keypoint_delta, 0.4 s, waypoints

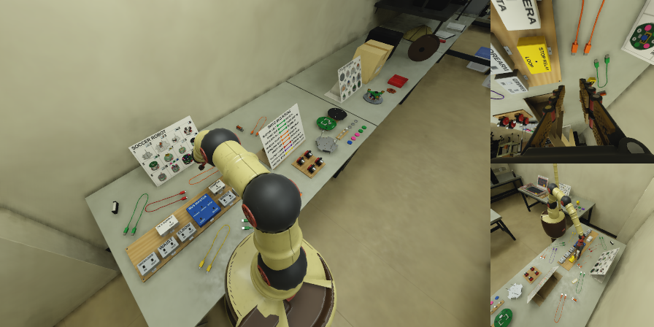R -136 923 738, 29 79 55, -72 -20 66, 31. Base. Camera 1085, 0 80 61, 100 0 0

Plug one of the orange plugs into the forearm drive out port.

R440590517521501469536504484 B500500500
